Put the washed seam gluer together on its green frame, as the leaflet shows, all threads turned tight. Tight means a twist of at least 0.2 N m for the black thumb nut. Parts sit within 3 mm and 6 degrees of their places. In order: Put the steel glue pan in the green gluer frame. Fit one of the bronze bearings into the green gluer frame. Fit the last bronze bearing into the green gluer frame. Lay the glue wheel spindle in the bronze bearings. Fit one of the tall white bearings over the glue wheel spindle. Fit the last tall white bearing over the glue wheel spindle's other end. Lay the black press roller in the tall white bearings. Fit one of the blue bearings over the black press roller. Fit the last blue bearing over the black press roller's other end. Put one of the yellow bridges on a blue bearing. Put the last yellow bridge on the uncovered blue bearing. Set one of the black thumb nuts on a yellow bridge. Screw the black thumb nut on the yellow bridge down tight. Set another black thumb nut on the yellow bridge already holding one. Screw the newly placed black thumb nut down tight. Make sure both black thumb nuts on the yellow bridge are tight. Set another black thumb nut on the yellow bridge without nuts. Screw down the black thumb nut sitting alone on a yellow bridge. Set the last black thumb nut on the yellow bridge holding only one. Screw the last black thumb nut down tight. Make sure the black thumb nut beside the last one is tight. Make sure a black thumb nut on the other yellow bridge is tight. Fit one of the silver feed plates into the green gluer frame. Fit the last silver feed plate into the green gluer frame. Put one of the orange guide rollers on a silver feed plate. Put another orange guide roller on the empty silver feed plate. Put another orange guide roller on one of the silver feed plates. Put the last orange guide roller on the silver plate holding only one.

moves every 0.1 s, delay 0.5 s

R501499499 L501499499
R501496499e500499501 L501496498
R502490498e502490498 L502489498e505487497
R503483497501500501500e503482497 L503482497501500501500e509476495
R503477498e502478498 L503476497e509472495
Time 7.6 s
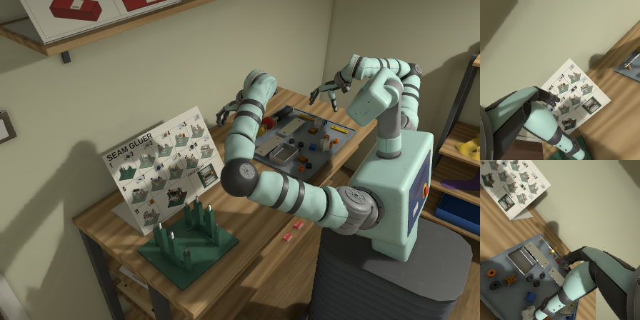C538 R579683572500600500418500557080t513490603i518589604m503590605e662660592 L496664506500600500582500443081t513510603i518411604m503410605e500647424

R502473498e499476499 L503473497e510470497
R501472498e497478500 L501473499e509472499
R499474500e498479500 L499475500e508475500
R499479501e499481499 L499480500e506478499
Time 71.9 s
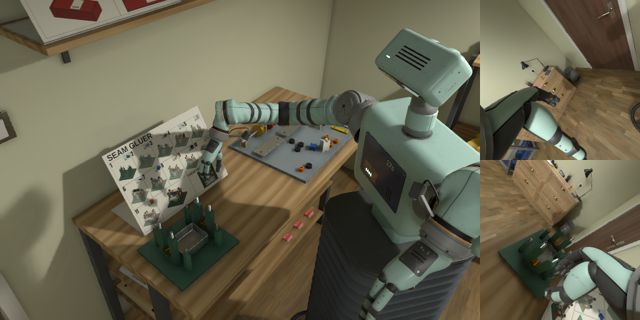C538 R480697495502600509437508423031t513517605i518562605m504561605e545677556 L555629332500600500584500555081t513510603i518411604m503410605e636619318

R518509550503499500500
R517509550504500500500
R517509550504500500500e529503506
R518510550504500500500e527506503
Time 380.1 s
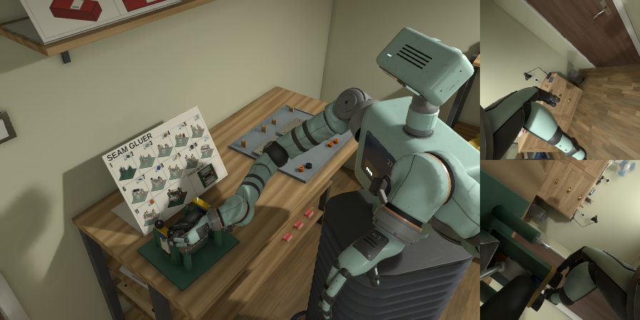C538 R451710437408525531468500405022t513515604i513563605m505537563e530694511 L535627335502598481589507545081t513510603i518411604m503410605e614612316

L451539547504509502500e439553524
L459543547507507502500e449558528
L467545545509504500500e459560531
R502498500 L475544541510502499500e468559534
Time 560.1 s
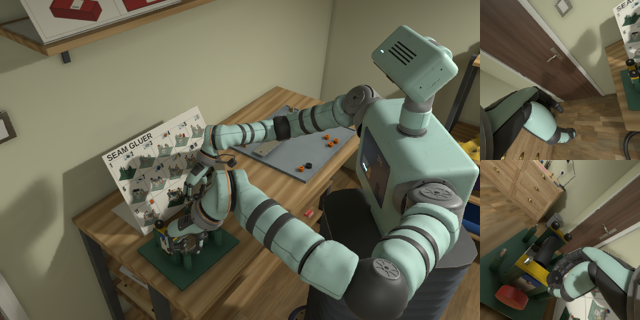C538 R466709475501600500412501452018t512525604i521556605m505555605e537685534 L471661382500600500600500504021t513484604i513438605m505463562e549622332

R501497500501529500500
Rt503516495i499494499
R501498501501502500500
Rt503515496i499495499
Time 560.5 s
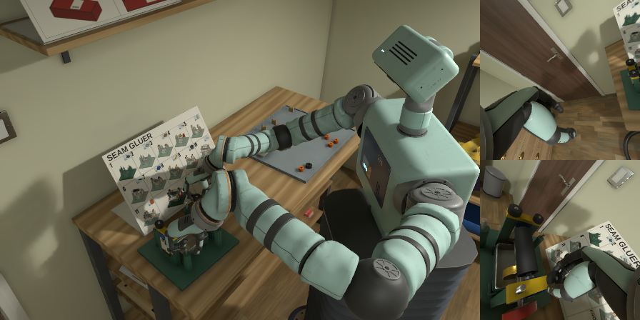C538 R466709475501600499403501524019t512524604i520556605m505555605e536689522 L471661382500600500600500504021t513484604i513438605m505463562e549622332

Rt503513496m500495498
Rt502510498i499496499m500496499
R500498500500499500500t501503499i500499499m500499499
R501498500500495500500t500499500i500501500m500501500
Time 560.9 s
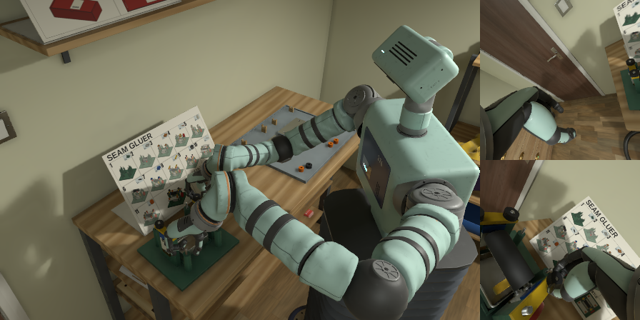C538 R466709474500600500412501548019t512524604i520556605m505555605e535691514 L471661382500600500600500504021t513484604i513438605m505463562e549622332

R501498501500479500500
R501498501499461500500t500499500i500502500m500502500
R501498501499453500500t500498500i500503500m500503500
R502498501499451500500t500496500i500504500m500504500
R502498501499451500500i500502500
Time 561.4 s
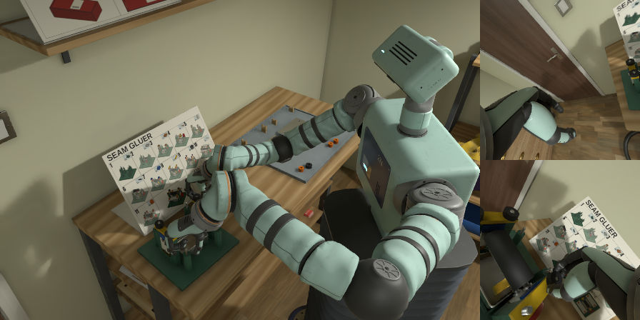C538 R466709474501600500411500546021t512523605i520556605m505556605e535690515 L471661382500600500600500504021t513484604i513438605m505463562e549622332

R501498501499451501500
R500498501499451501500e497491506
R500498501499451500500
R501499500499451500500
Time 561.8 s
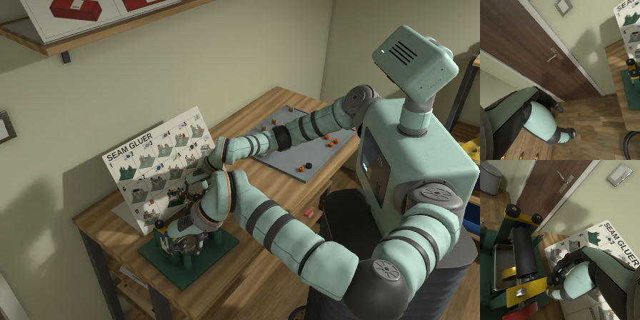C538 R466709474501600501400501490026t512520605i520559605m505558605e537686531 L471661382500600500600500504021t513484604i513438605m505463562e549622332

R501498500500451500500t500505500i500498500m500497500
R501498500500451500500t500507500i500496500m500495500e478483469
R501498500499455500500i500496500m500495500
R502498499500473500500i500496500m500496500
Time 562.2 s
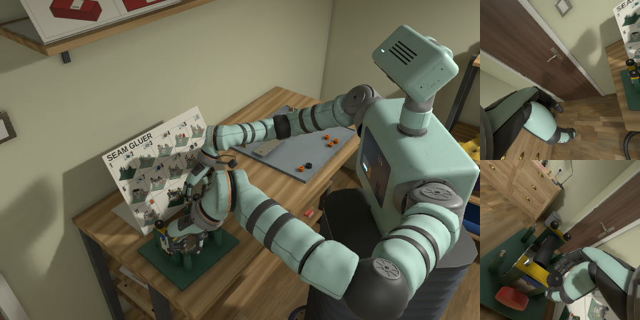C538 R466709474500600501427501432030t512518605i520560605m505561605e537682536 L471661382500600500600500504021t513484604i513438605m505463562e549622332

R502497499501495501500t501505499i500499500m500498499
R502498501501520500500t501516495i499495499m500495498
R502498501500540500500t502524491i499491497m500492496
R502498501500548500500t502520493i499492498
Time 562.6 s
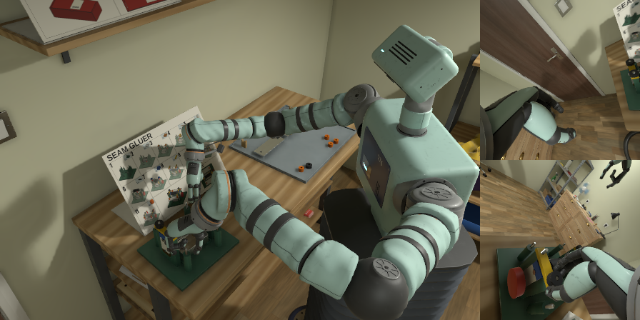C538 R465709475501600500502500400023t512522605i520558605m505557605e527674524 L471661382500600500600500504021t513484604i513438605m505463562e549622332

R501498500499549500500i499491498m500491497
R501498499499548501500t502517494e514512514
R501498499500548501500
R501498499500549500500t502516495i498493498m499492497
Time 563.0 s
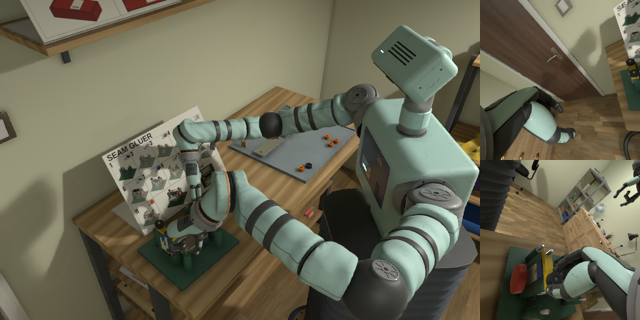C538 R465709475501600501504501400020t512523605i520556605m505555605e528674526 L471661382500600500600500504021t513484604i513438605m505463562e549622332

R501498500500549500500t502514496i498494498m500493498e499509487
R501498500500548500500t503513496i499495498m500494498
R501498500500549500500m500495498
R501498500500549500500t502512497i499495499
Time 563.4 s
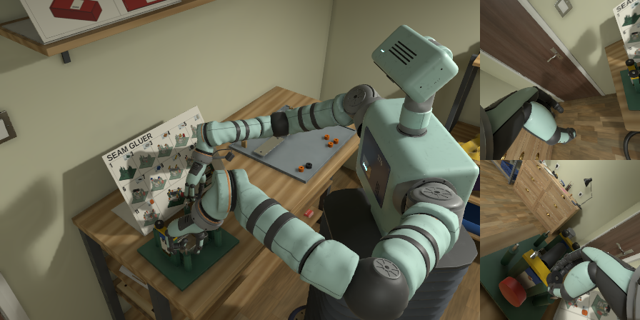C538 R466709475500600500429500430018t512525604i521556605m505556605e537682537 L471661382500600500600500504021t513484604i513438605m505463562e549622332

R500498500501545500500t501509498i499496499m500496499
R500498500501527500500t500503500i500499500m500499500
R501498501501505500500t500501500i500501500m500501500
R501498501501481499500t501500500i500502500m500501500
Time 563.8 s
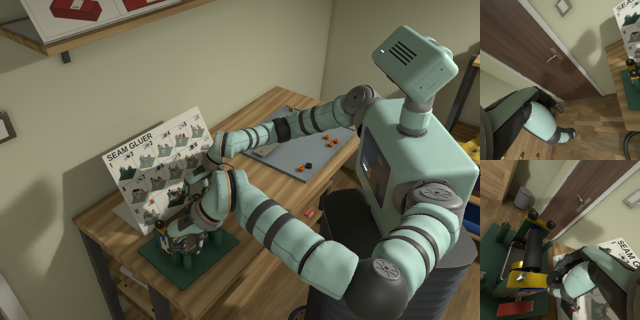C538 R466709474500600499400500497019t512524604i520556605m505555605e535686528 L471661382500600500600500504021t513484604i513438605m505463562e549622332

R501499501501461499500t501499500i500503500m500502500
R502499502500452500500t501498499i500503500m500503500
R502498502500451500500t500497499i500503500m500504500
R501498501500451500500i500501500
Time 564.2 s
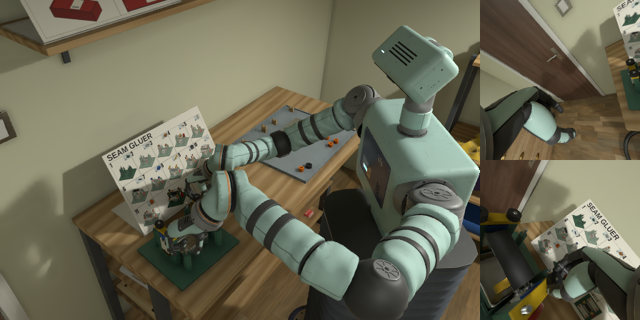C538 R465709474499600499411500546021t511522605i520556605m505556605e534688518 L471661382500600500600500504021t513484604i513438605m505463562e549622332

R500499501499450499500t500497500
R500498501499451499500t500499500
R500498501499451500500i500501500e493492495
R501498501499451500500
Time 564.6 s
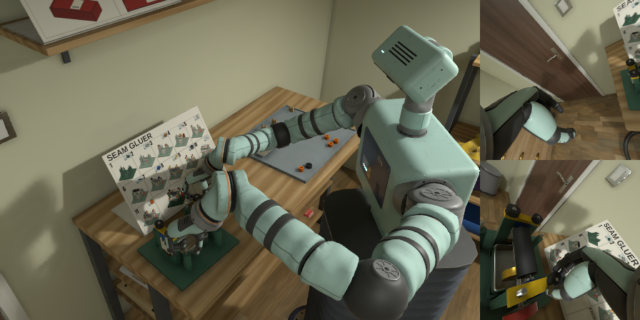C538 R466709474500600501400500490025t513521605i520559605m505559605e536684533 L471661382500600500600500504021t513484604i513438605m505463562e549622332

R501498500499451500500t500502500i500498500m500497499
R501498499499451500500t500504500i500496500m500494499
R501498499500455500500t500504500i500496500m500495500
R502498499500473501500t500504500i500496500m500496500
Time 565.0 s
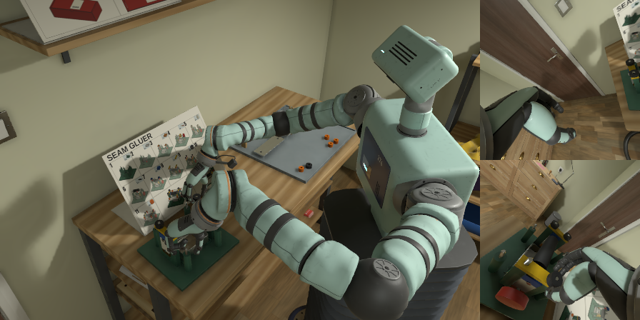C538 R466709475501600501434501425029t512518604i520560605m505561606e535679536 L471661382500600500600500504021t513484604i513438605m505463562e549622332

R502498500500495501500t500499500i499500500m500501500
R502498501500520500500t501509498i499496499m500497499
R502498502500540500500t502519494i499492498m500492497
R502498501500548500500t503526490i499488496m499489495e520518527
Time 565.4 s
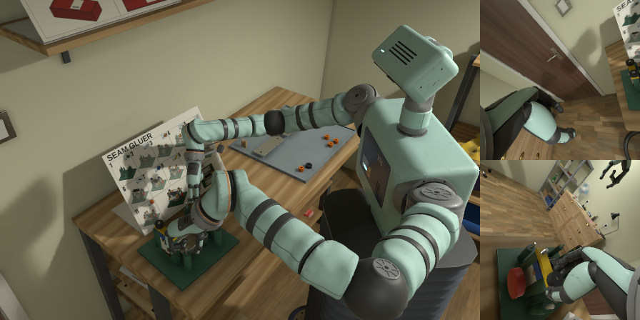C538 R465709475501600500502500400024t513521604i520558605m505557605e527672525 L471661382500600500600500504021t513484604i513438605m505463562e549622332

R501498500500549500500t504523491m499489495
R501498500500549500500t504523491i498486496m499487495
R501498500500548500500e508508507
R501498499499548500500t503522492i497487496m500488496
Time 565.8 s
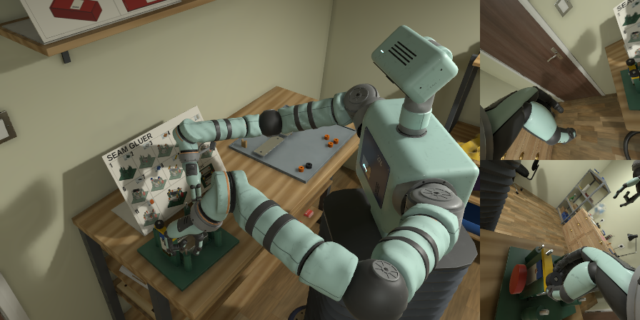C538 R465709474500600500496500400020t512522604i520556605m505555605e530675531 L471661382500600500600500504021t513484604i513438605m505463562e549622332

R501498500499549501500t503521493i497488496m501490496
R501498500500549500500t503518494i498490497m501491497 L501498501
R501498500500549500500t502516495i499492497m500493497
R501498500500549500500t501514496i499493498m500494498
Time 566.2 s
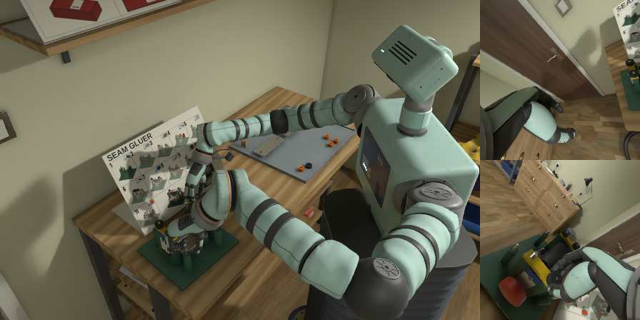C538 R466709475501600501436501424017t512525604i521555605m504555604e535678538 L471661382500600500600500504021t513484604i513438605m505463562e549622332

R501498500501545500500t501512497i499494498m500495498
R501498500501528500500
R501498500501510500500
Rt503514496
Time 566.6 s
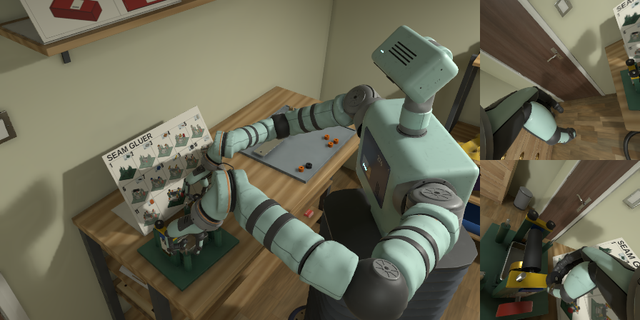C538 R466709475501600500401501487018t513524604i520555605m505554605e535682534 L471661382500600500600500504021t513484604i513438605m505463562e549622332

R502498501t504515495i499493498m500494497
Rt503512497i499495499m500495498
Rt500504499i500498499m500498499
R501498500500496500500t499499500i499500500m500501500
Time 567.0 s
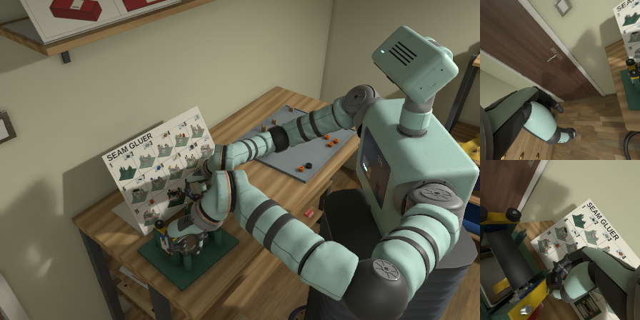C538 R465709474500600500412500548019t511523604i520555605m505554605e532685519 L471661382500600500600500504021t513484604i513438605m505463562e549622332

R501498500500478500500t499498500i500501500m500501500
R501498501500460500500t499498500i500502500m500502500
R502499501499453500500t500498500i500503500m500502500
R502499501499451499500t500497500m500503500
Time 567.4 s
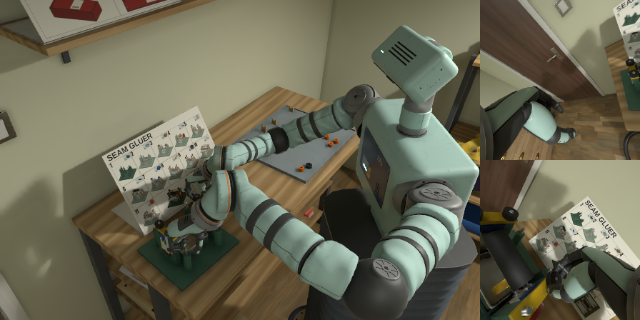C538 R466709474500600500412500548019t512523604i520555605m506555605e532685519 L471661382500600500600500504021t513484604i513438605m505463562e549622332

R501498501500450500500t500497500
R501498501499451500500t500498500i500501500m500502500
R500498501499452500500t501499500i500501500e499494504
R500498501499451500500t501500500i500501500
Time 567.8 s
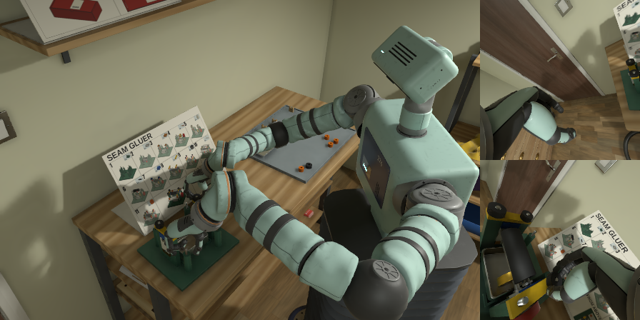C538 R465709474500600501402500518023t511521604i520556605m506557605e533683528 L471661382500600500600500504021t513484604i513438605m505463562e549622332

R501498500499451500500i500501500
R501498500499452500500t501503500i500498500m500497500
R501498500500451500500t501505500i500496500m500495500
R501498499500454500500i500496500
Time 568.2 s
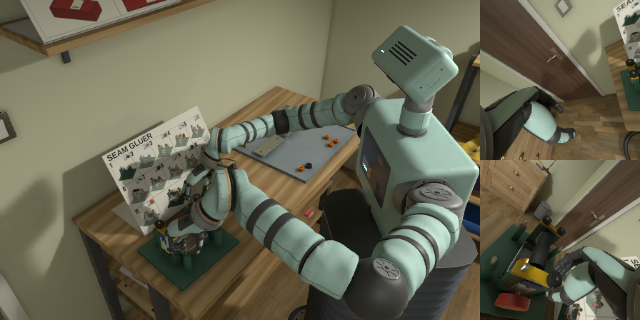C538 R466709475500600501421501439029t511518604i520559605m506560605e535678539 L471661382500600500600500504021t513484604i513438605m505463562e549622332

R502498499499473500500t500504500i500496500m500498500
R502498500500496501500t500501500i500499500
R502498501501520501500t501511497i499495499m499495498
R502498502501539500500t502521493i499491497m499490496e517517526
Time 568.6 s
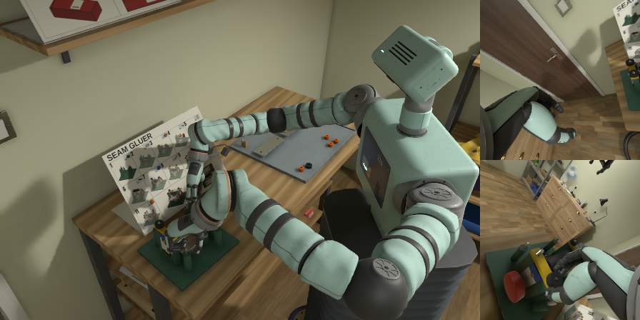C538 R465709475501600500484500401027t512519604i520559605m506559605e529673530 L471661382500600500600500504021t513484604i513438605m505463562e549622332

R502499501500548500500t503525490i498489496m499489495
R501498500499549500500t503523491i498489496m500489495
R501498500499549500500t503524491i498487496m500488495
R501498500500549500500t503523491e508506508
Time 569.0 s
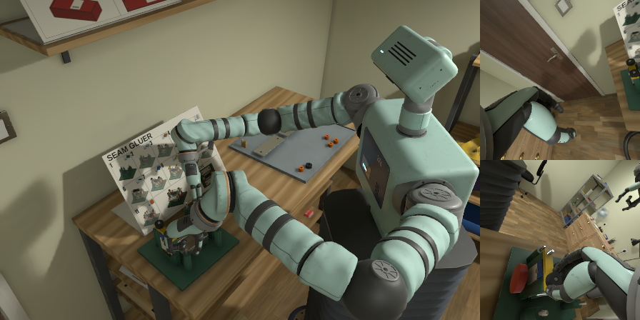C538 R465709474500600500511500401022t513521604i520556605m506556605e527672528 L470661382500600500600500504021t513484604i513438605m505463562e549622332

R501498500500548500500t503522492m500488496
R501498500499548500500t503520493i498489497m500489496
R501498500500549501500t503518494i498491497m500490497
R501498500500549500500t502516495i498492498m499492497
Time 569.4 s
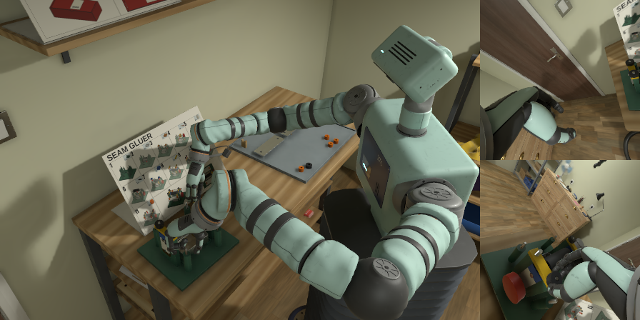C538 R466709475501600501443501418018t512525604i520555605m505555604e535676539 L471661382500600500600500504021t513484604i513438605m505463562e549622332

R501499500500549500500t502514496i498493498m499493497
R501498500501546500500t501510497i499495498m500495498
R501498500501527500500t500504499i500498499m501499499
R501499500501505500500t500500499i500501500m501501500
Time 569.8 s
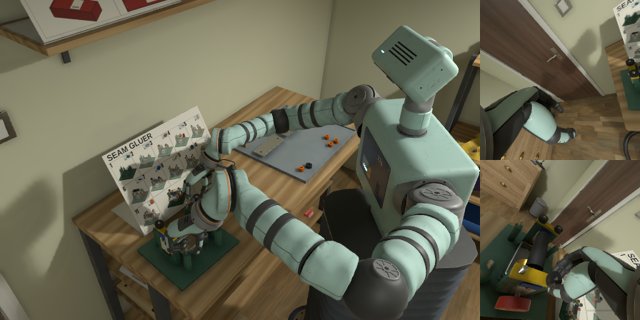C538 R466709475501600500402501478018t513524604i521555605m506554605e534679535 L471661382500600500600500504021t513484604i513438605m505463562e549622332

R501498501500480499500t501500500i500502500m500501500
R502498501500461499500t501499500i500502500m500502500
R502499501500453500500t501499500i500503500m500502500
R501499501500450500500t500496500i500504500m500504500
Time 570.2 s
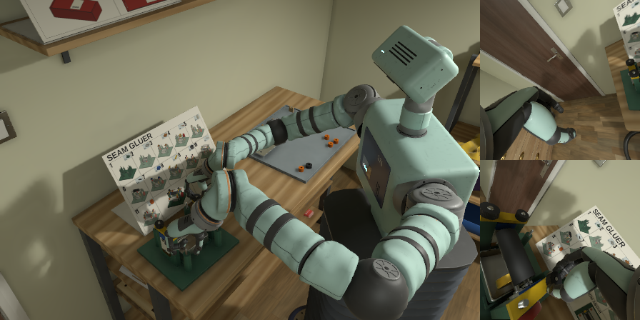C538 R466709474500600499410500545019t512523604i520555605m505554605e531682522 L471661382500600500600500504021t513484604i513438605m505463562e549622332

R501498501500450500500t500497500
R501499501499451500500i500501500
R501499501499451500500
R500498501499451500500e494496493
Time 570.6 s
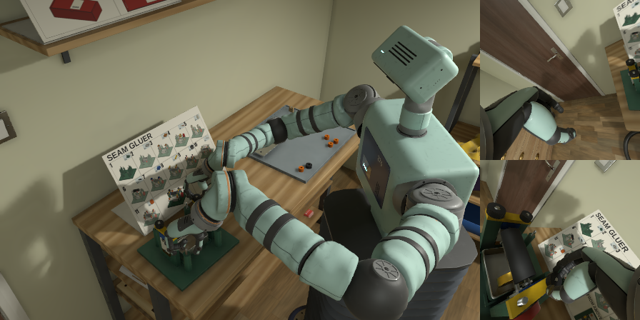C538 R466709474500600500400500510023t513521604i520557605m506557605e533679533 L471661382500600500600500504021t513484604i513438605m505463562e549622332

R500498501499451500500
R501498500499451500500t500502500i500498500m500497500
R501498500500451500500t500504500i500496500m500495500
R501497499500455500500m500495500
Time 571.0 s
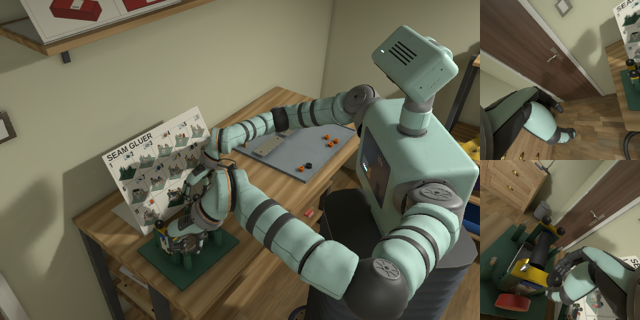C538 R466709474500600501415501447029t513518604i520560605m506560605e535676540 L471661382500600500600500504021t513484604i513438605m505463562e549622332

R501497499500473500500t500504500i500496500m500496500
R502498500500495500500i500502500
R502498501500520500500t500504499i499499500m500498499
R502498501500540500500t501514496i499494498m499494497
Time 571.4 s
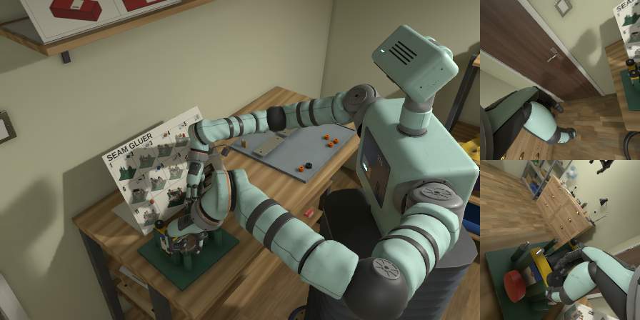C538 R466709475500600500484500401027t513519604i520559605m506559605e529672531 L471661382500600500600500504021t513484604i513438605m505463562e549622332

R502499501500547500500t503523492i498488497m499489495e519514530
R502499501500549501500t504524491i499488497m499488495
R502498500500549501500t504524491i499488496m500487495
R502498499499549500500i498487496e507504508
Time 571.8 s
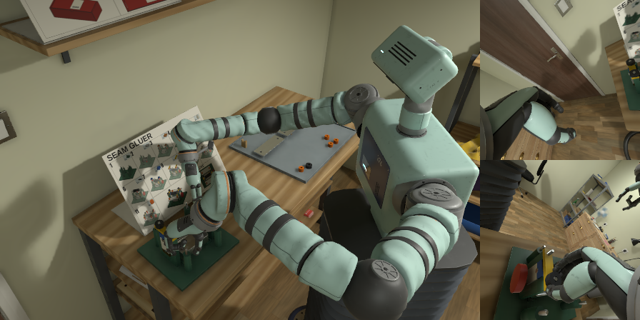C538 R465709474501600500511500401022t513521604i520557605m506555605e527671528 L470661382500600500600500504021t513484604i513438605m505463562e549622332

R501498499499549500500t504522492i498488496
R502498500500549500500t505520493i498489497m499488495
R502498500500549501500t505519494i499490497m499489496
R501498499500549501500t504517494i498491497m499490496e491509471
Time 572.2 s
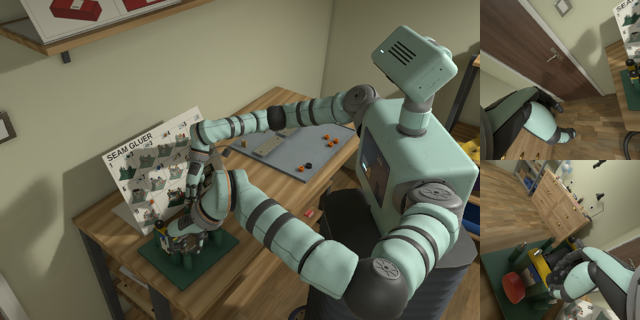C538 R465709475500600501451501413018t511525603i520556605m505555605e533674538 L471661382500600500600500504021t513484604i513438605m505463562e549622332

R501498499500549500500t503515496i498492498m500492497
R501498499501546500500t503514496i499493498
R501498499501529501500m500493497
Rt503514496
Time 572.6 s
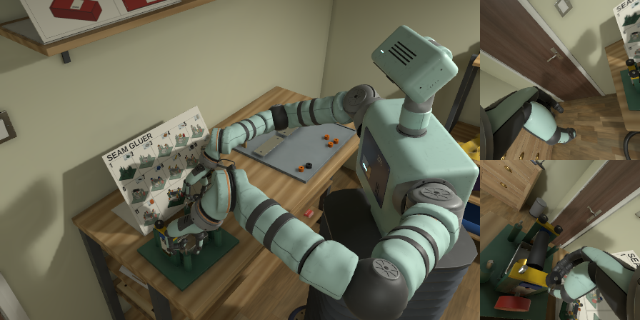C538 R466709475501600500405501469018t511524604i520555605m506555605e534675539 L471661382500600500600500504021t513484604i513438605m505463562e549622332

Ri499494498
Ri499493498
Rt503512497i499495499m499494498
Rt501504499i500498499m500498499
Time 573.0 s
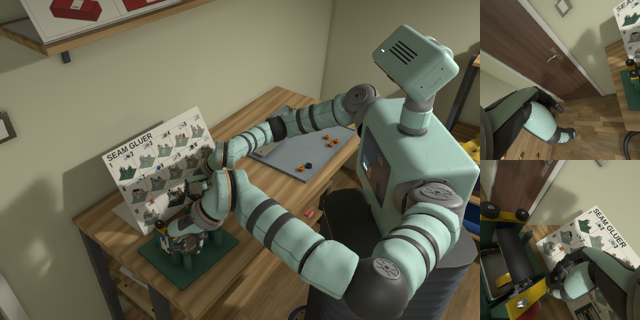C538 R466709475501600499408501540019t512523604i520555605m506554605e530679525 L471661382500600500600500504021t513484604i513438605m505463562e549622332

R501498500500496500500t500499500i500501500m500501500
R501498500500479500500t500499500i500501500m500501500
R501499500500461500500t500498500i500502500m500502500
R501498501500453500500t500498500i500503500m500502500
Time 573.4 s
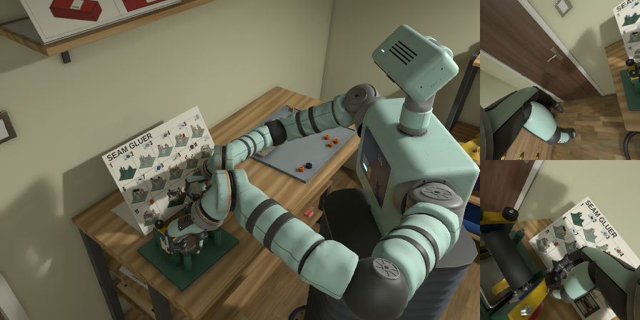C538 R466709475500600500412500548019t512523604i520555605m506554605e530680523 L471661382500600500600500504021t513484604i513438605m505463562e549622332

R501498501499451500500t500497500m500503500
R501498501499451500500
R501498501499451500500i500501500m500502500
R501498501499451500500i500501500
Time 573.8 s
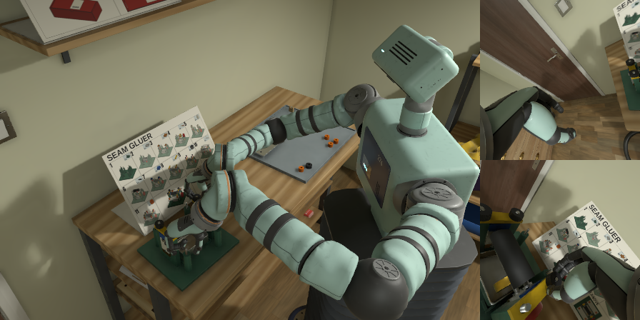C538 R466709474500600500406500535022t512522604i520556605m506556605e531679526 L471661382500600500600500504021t513484604i513438605m505463562e549622332

R500498501499452500500t501499500m500501500
R500498501499452500500
R501498500500451500500t501503500i500498500m500497500
R501498500500451500500t500505500i500496500m500495500
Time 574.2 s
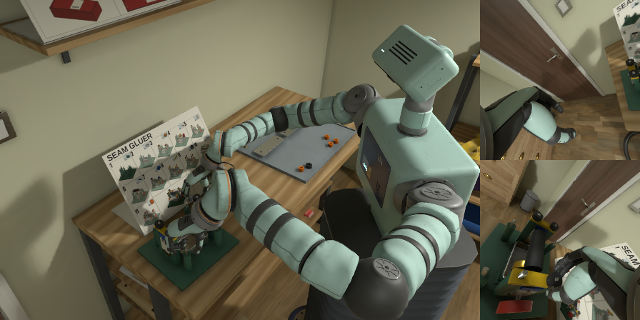C538 R466709474501600501411501454028t512519604i520559605m505559605e535674540 L471661382500600500600500504021t513484604i513438605m505463562e549622332

R501498499499455501500m500495500
R502498499499473501500t500504500i500496500m500499500
R502498500500495500500t500503499i499499500m500498499
R502498501501520500500t501514496i499495498m500494497
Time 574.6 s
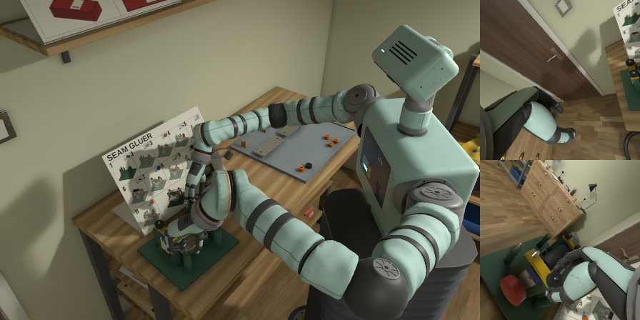C538 R465709475501600501466501406029t513518604i520560605m506560605e530671535 L471661382500600500600500504021t513484604i513438605m505463562e549622332

R502498501501540500500t502523492i498490497m499489495e517514529
R502498501500547500500t503525491i498489497m499489496
R502498501499549500500i498488497m499488496
R501498500499549500500m500487495
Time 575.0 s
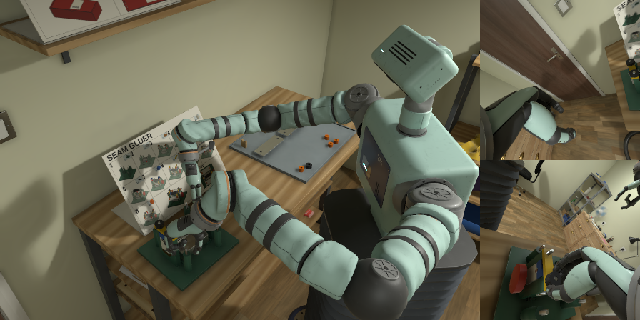C538 R465709474500600499517499401022t513522604i521556605m505556605e526668526 L470661382500600500600500504021t513484604i513438605m505463562e549622332

R501498499500548500500t504522492e506503508
R501498500500549500500t503520493i499489497m500489496
R501498500500549501500t503517494i499491497m500491496
R501498500500549501500t502514495i499493498m500493497
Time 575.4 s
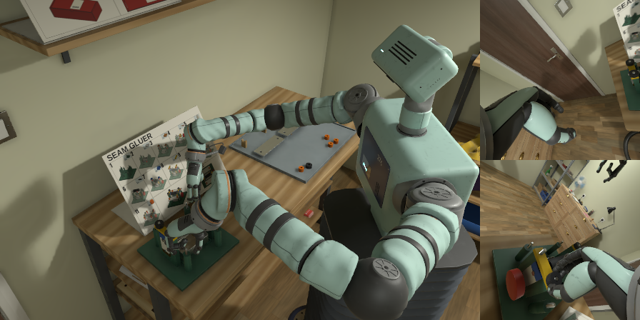C538 R466709475501600501460501409018t512525604i520556605m505555605e533672539 L471661382500600500600500504021t513484604i513438605m505463562e549622332

R501498500500549500500t502512496i499494498
R501498500501549500500t502511497i499495498m500494498
R501498500501546500500t502509498i499496499m500496499
R501498500501528500500t501503500i500499500m500499500
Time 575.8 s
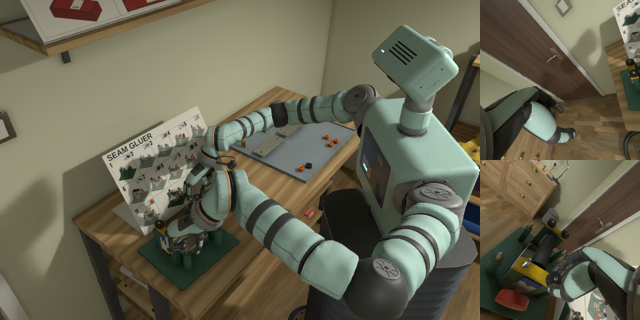C538 R466709475501600500408501460018t512524604i520555605m505554605e534673540 L471661382500600500600500504021t513484604i513438605m505463562e549622332

R501498500501505500500t500501500i500501500m500501500
R501498501500480500500t501500500i500501500m500501500
R502499501500461500500t501499499i500502500m500502499
R502499501500453500500t501498499i500503500
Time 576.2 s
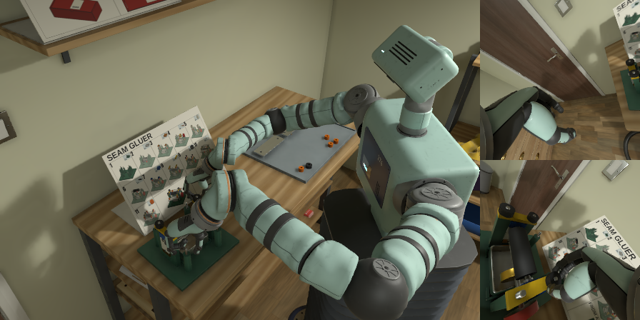C538 R466709475500600499406501533019t512523604i521555605m506554605e529676527 L471661382500600500600500504021t513484604i513438605m505463562e549622332

R501498501500451500500t500496500i500504500m500503500
R501498501500450501500t500497500m500503500
R501498500499450500500i500501500
R500498500499451500500t500499500
